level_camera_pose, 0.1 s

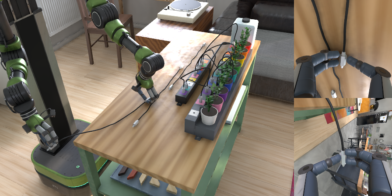R -387 733 697, 66 47 -59, 35 -88 -32, 7, tips 0 -12 129, 12 12 130, -12 12 131. L -48 824 1058, 6 100 -6, -72 8 69, 16, tips 0 17 130, 12 -16 131, -12 -16 131. Base. Camera 1627, -4 61 79, 100 6 0
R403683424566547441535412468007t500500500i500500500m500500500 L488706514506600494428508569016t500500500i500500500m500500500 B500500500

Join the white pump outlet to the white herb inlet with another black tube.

R403683424566547441535412469000t500507496i500491494m500493497 L488706514506600495428508569007t500495500i500505500m500505500
